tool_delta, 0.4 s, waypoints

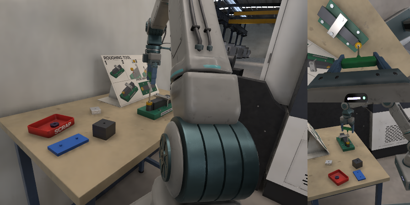R -1 152 774, -1 100 0, 22 0 -97, 83. Base. Camera 338, 2 32 95, 100 -8 0

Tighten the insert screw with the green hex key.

R500500502500500584490 B500500500
